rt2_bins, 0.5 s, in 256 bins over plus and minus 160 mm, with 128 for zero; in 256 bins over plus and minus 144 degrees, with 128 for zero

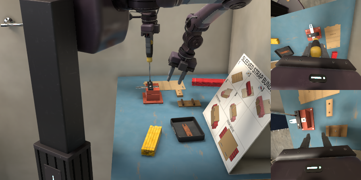R 463 -130 118, -1 37 -93, 53 -78 -32, 40. L 476 3 234, 0 -1 -100, 96 30 0, 29. Base. Camera -843 -795 707, 76 51 -40, 55 -84 -2

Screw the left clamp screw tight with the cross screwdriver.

0 128 128 128 128 128 128 162 129 128 128 128 128 75 255 128 128 128
